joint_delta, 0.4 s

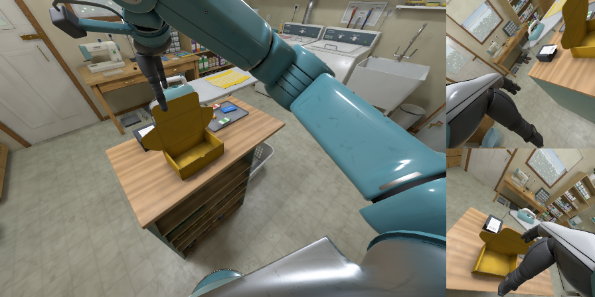R joints 101 8 -60 91 57 -112 68, 503 -5 389, 0 0 -100, 100 0 0, 96, tips 15 -12 123, 21 106 124, 4 106 125. L joints 23 75 9 127 73 -90 34, 409 388 286, 0 0 -100, -100 0 0, 96, tips 15 12 123, 21 -106 124, 4 -106 125. Torso joints 349. Base. Head -20 46. Camera 130 -27 556, 65 -24 -72, -34 -94 0

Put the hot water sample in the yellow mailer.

R499501500500500501499500 L506502493500500501502500 B516414580
